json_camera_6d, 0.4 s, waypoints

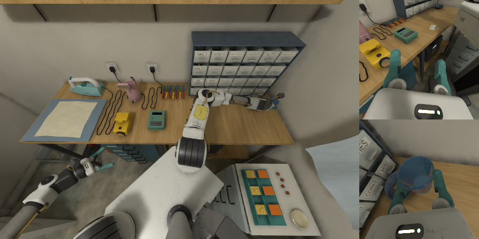R 581 -99 767, 79 -8 61, 45 75 -49, 54. L -346 178 569, 73 -39 56, 57 81 -17, 72. Camera 729, 0 -54 -84
{"right": {"position": [0.581, -0.099, 0.767], "rotation": [0.418, -0.654, -0.630, 0.446, 0.752, -0.485], "gripper": 0.054}, "left": {"position": [-0.346, 0.178, 0.569], "rotation": [0.388, -0.440, -0.810, 0.567, 0.807, -0.167], "gripper": 0.072}}

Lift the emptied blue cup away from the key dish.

{"done": true}
